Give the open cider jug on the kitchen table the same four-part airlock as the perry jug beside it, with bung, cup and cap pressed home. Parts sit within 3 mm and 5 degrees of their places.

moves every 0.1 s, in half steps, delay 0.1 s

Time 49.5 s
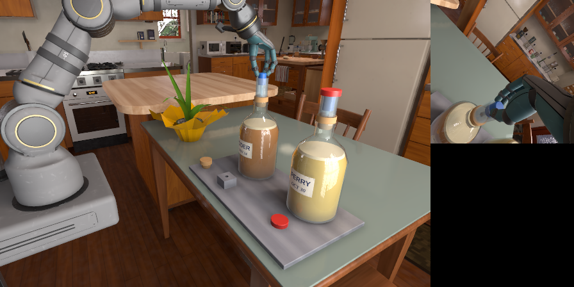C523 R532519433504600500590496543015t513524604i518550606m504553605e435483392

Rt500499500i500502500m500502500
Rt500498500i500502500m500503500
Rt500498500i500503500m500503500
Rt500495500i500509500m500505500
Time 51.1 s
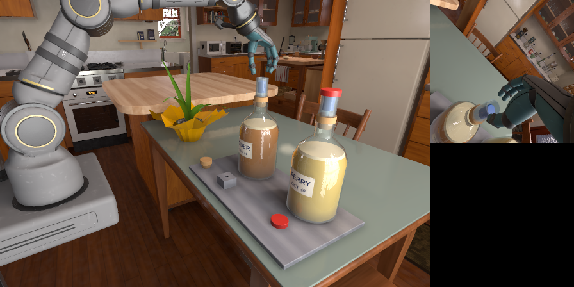C523 R531516432504600500590496543044t513511605i518568605m503568606e435483392

R461520389501532503500
R463552378501536503500
R471580376501540503500
R478596379501540503500
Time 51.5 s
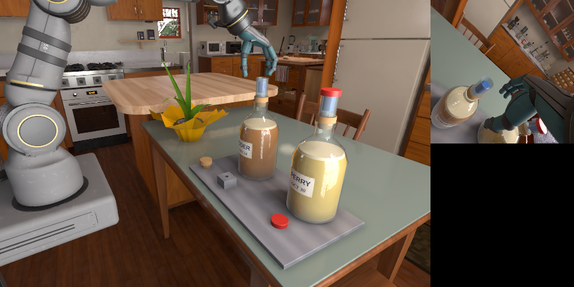C523 R526519417504600500596497528055t513506604i518573605m503573605e426477386

R483606384501540503500
R487612388499540502500
R493618390499540502500
R498620394499540502500
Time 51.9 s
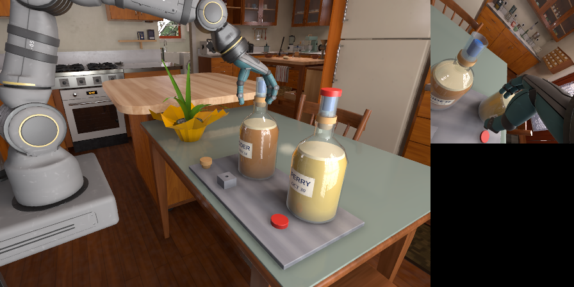C523 R523534399503600500600497508055t513506604i518573605m503573605e420474380

R502624399501540503500
R507626403501542503500
R512628407501542503500
R518630412499542502500
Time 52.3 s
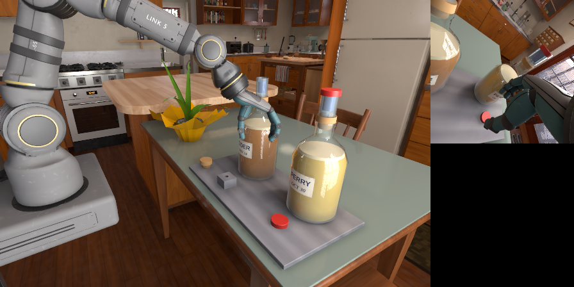C523 R523553385501600500599499487055t513506604i518573605m503573605e423475382

R526634420499540502500
R535636428499540502500
R547636442500536500500
R555630454500532500500
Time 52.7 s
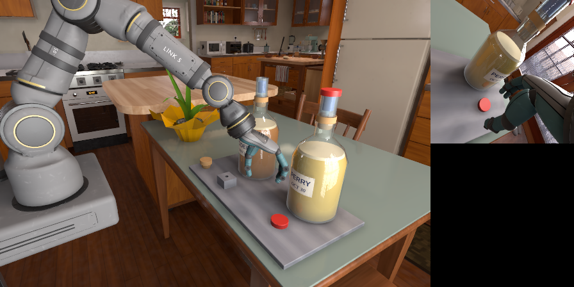C523 R528575372500600500594500465055t513506604i518573605m503573605e438484389

R556612472
R552586485500512500500
R537556496
hold
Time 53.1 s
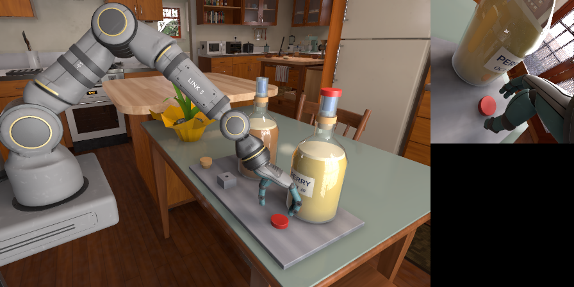C523 R535588368500600500590500456055t513506604i518573605m503573605e448493392

hold
hold
hold
hold
R501510498
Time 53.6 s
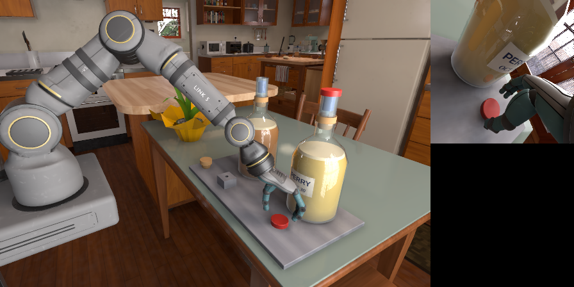C523 R536591368500600500590500456055t513506604i518573605m503573605e451497392

R502522496
R503532497
R503534499
R502526501
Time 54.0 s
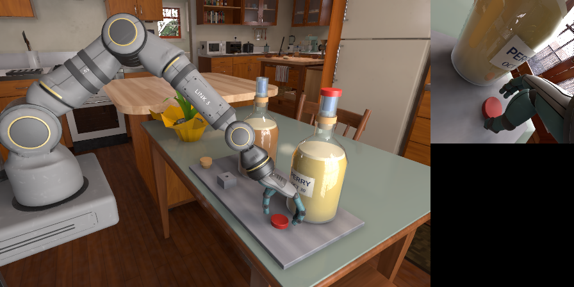C523 R537594368500600500590500456055t513506604i518573605m503573605e452498392

R500516500
hold
hold
hold
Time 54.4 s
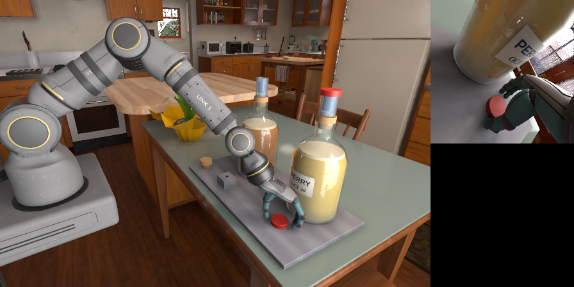C523 R537597368500600500590500456055t513506604i518573605m503573605e454500393

hold
Rt500506500i499494500m500495500
hold
Ri500494500m500495500
Rt500505500i500495500m500495500
Ri500495500m500495500
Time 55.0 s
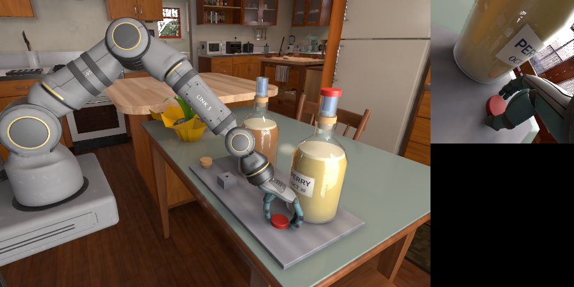C523 R537597368500600500590500456045t513511605i517567605m503569606e454500393

Rt500504500i500495500m500495500
Rt500499500i500501500m500494500
Ri500501500m500494500
Rt500505499i500497500m500499499
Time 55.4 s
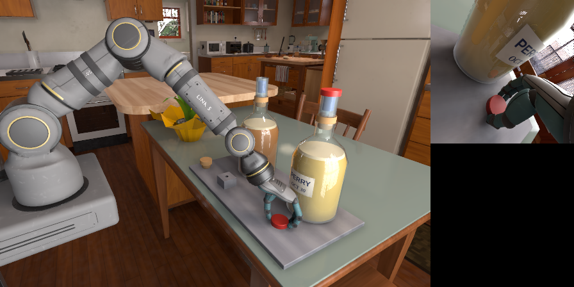C523 R537597368500600500590500456039t513512605i518564605m503563606e454500393

Rt501515498i500491499m500498499
Rt501523496i500487498m500496498
Rt501521496m500493498
R498488499t501521495i499486497m500491497
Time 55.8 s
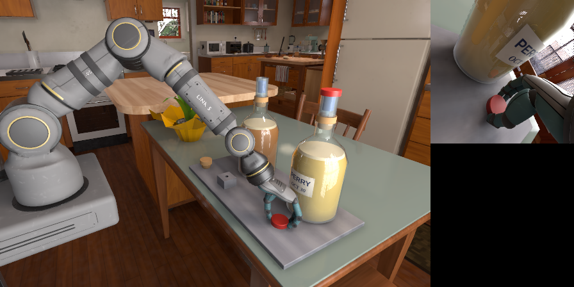C523 R537597368500600500590500456036t513515604i518562605m503563605e454500393

R496468500
R485438500500496500500
R470408500500488500500
R456386505500480500500
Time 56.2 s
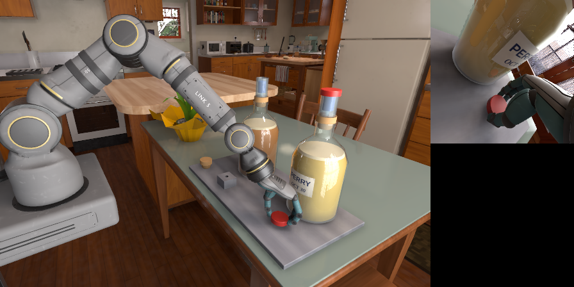C523 R536593368500600500590500456035t513515604i518562605m503563605e452498392

R451372514500472500500
R452366525500466500500
R456364537500464500500
R462366549501462503500
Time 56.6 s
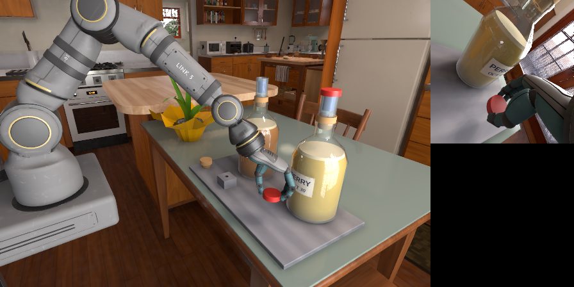C523 R530576369501600500594499467035t513515604i518562605m503563605e440485387

R468368560501462503500
R474370570501462503500
R482372577500462500500
R487376586500462500500
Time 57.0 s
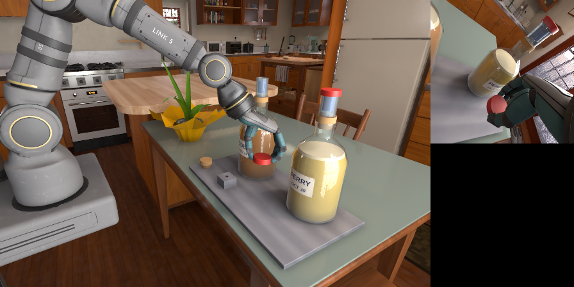C523 R525556377500600500599500486035t513515604i518562605m503563605e427476380

R493382593500462500500
R497386599500462500500
R501392603500462500500
R506396607500462500500
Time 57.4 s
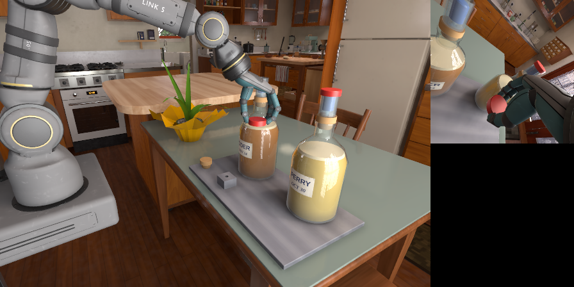C523 R523538390500600500600500505035t513515604i518562605m503563605e421474377

R511400611500462500500
R516406616500462500500
R520412620502462501500
R526422622502464501500
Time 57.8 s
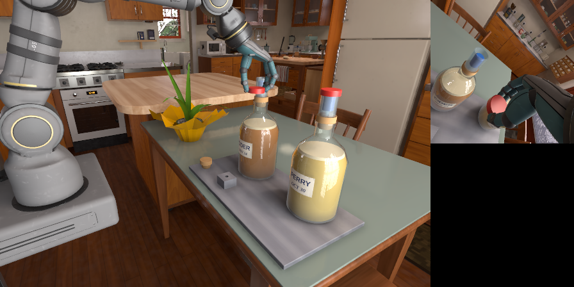C523 R525521409500600500596500527035t513515604i518562605m503563605e425476381

R532434623502470501500
R537454612502476501500
R540478589
R533496560
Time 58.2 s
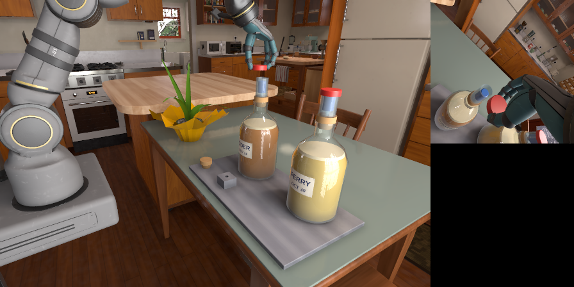C523 R529512426500600500591500541035t513515604i518562605m503563605e436482388

R523502534t500520495m501492498
hold
hold
R502500501
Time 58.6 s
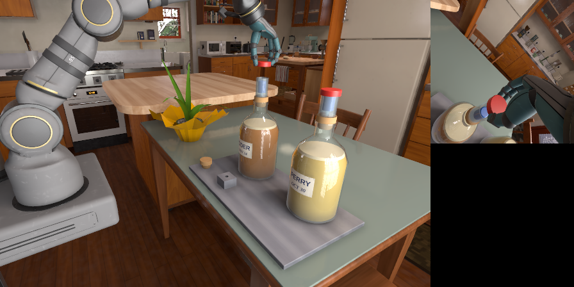C523 R533512432499600500590500543035t512515604i518562605m503563605e440486391

hold
hold
R498514499497500497500
R496530498496500494500
R496540498
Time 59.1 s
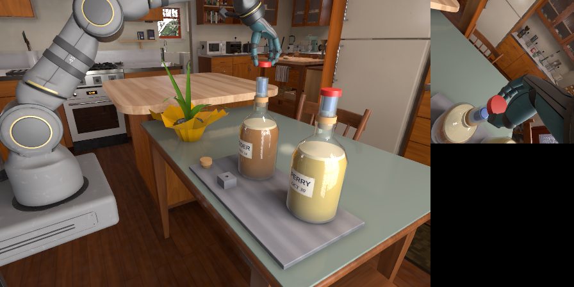C523 R533512432500600500590500543035t512515604i518562605m503563605e440486391

R496542498
R499536497
R500530500
R500520500
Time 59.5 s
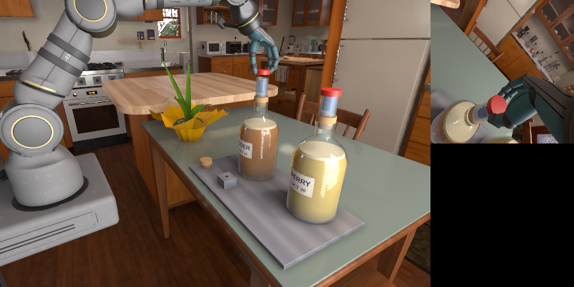C523 R533518432502600499590499543035t512515604i518562605m503563605e437484390

hold
hold
hold
Rt502521495
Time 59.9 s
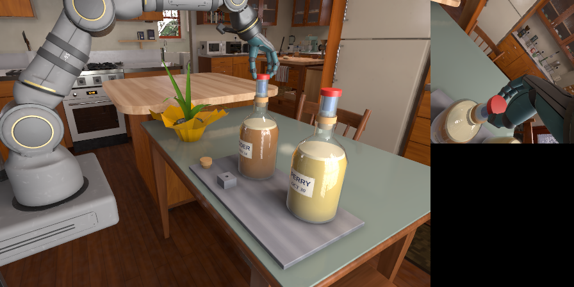C523 R532521432502600499590499543035t512515604i518562605m503563605e437483390

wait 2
R501502498
R501506498t502516497i500490498m500494499
Rt501505500i500496500m500498500
Rt500499500i500501500m500501500
Rt500499500i500501500
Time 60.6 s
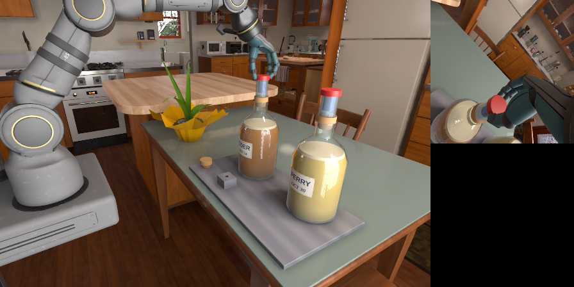C523 R533521432502600499590498543037t512514605i518563606m503563606e436483390

R500500500t500499500i500502500m500502500
Rt500498500i500502500m500502500
Rt500495500i500506500m500506500
hold
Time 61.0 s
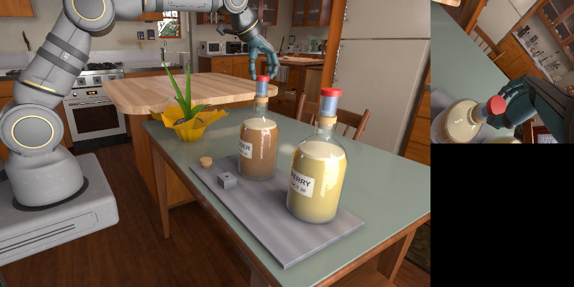C523 R532522432502600499590498543040t512512605i518565606m503565606e437483390

Rt500497500
hold
hold
R501490498
R499482497
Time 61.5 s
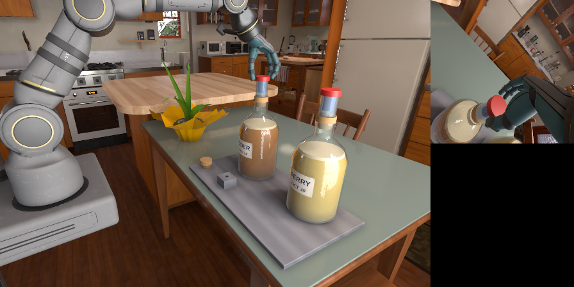C523 R532522432502600499590499543050t512508605i518570606m503570605e437483390

R493476495
R488474493
R475480487
R466488483
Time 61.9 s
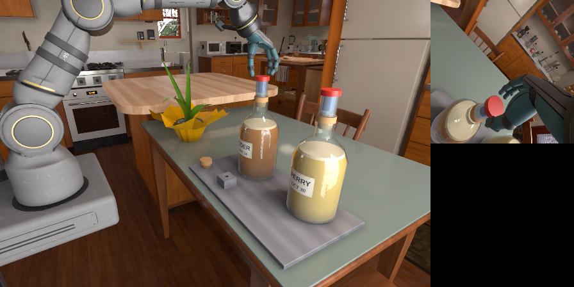C523 R531518431502600499590499543050t512508605i518570606m503570605e435482390

R466498483
R471508486
R482518490
R492526494
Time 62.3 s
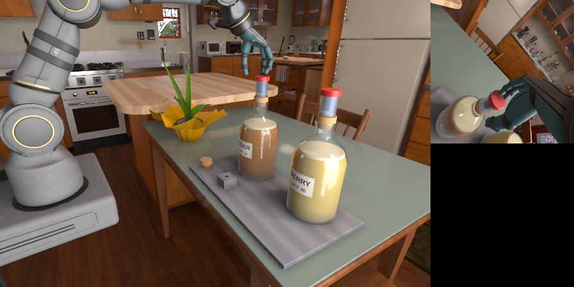C523 R527518429502600499590498543050t512508605i518570606m503570605e431480387

R497530497
R499536497
R501536498m500499500
hold
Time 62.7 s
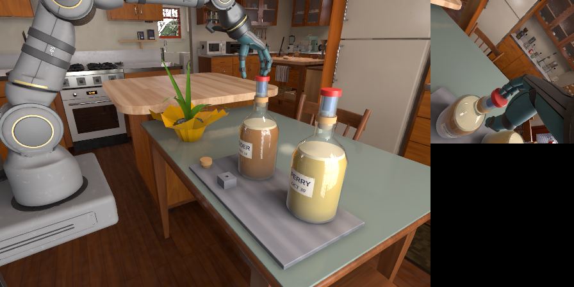C523 R526520429505600500590496543051t512508605i518571605m503572605e429478386

hold
Ri499498500m500497501
hold
hold
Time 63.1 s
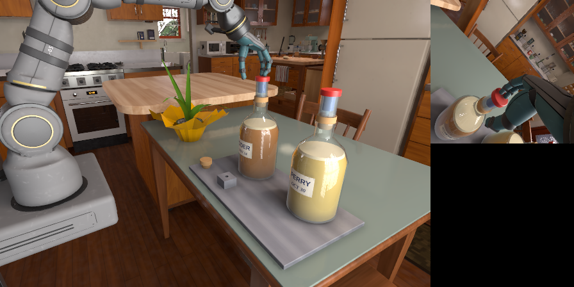C523 R526520429506600501590494543051t512508605i518571605m503572604e429478386

R503512499i500497501
R504494500t500497500i500501501m501500502
R504470500t500491500i500508501m501507502
R500446500t500486500i499516500m501515501
R479422489t501484499i500518498m501520500
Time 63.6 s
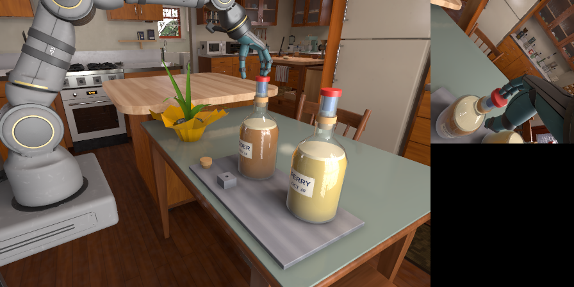C523 R526519429504600500590497543055t512505605i518573606m503572606e429479386

R454412476i500510498m500512499
R425420461
R411434453
R414452457
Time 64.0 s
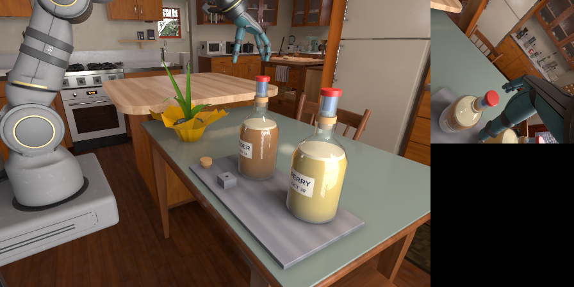C523 R521508427503600499590498543081t513490603i518588604m504590606e426477384

R429466463
R454480476
hold
hold
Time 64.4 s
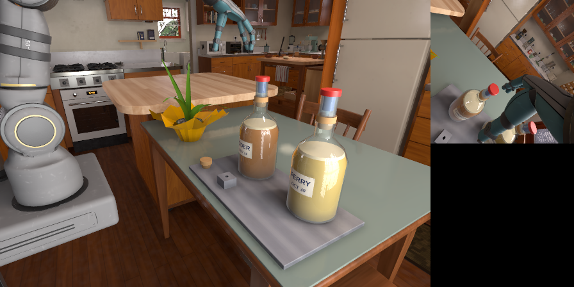C523 R509501421503600499590498543081t513489603i517588605m504590606e416473377

hold
hold
hold
hold
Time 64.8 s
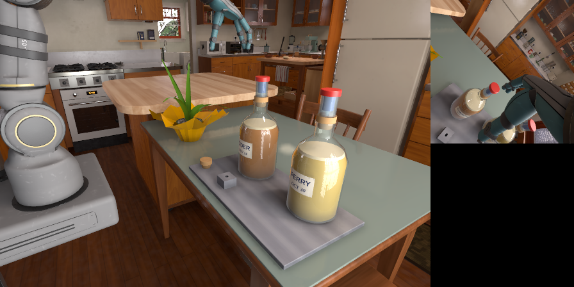C523 R508501420502600499590498543081t513489603i517588605m504590606e415472376

hold
hold
hold
hold
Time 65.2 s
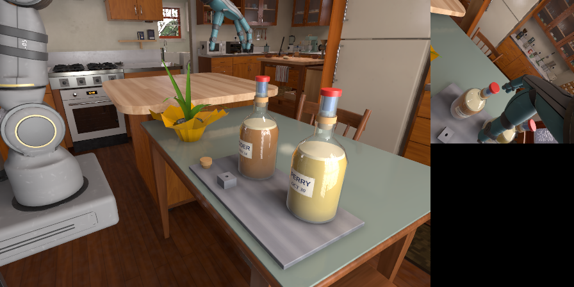C523 R508501420502600499590498543081t513489603i517588605m504590606e415472376

hold
hold
hold
hold
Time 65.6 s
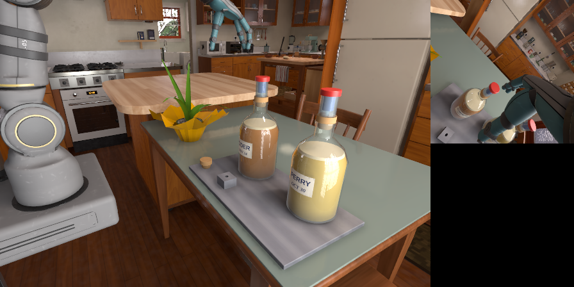C523 R508501420502600499590498543081t513489603i517588605m504590606e415472376

done
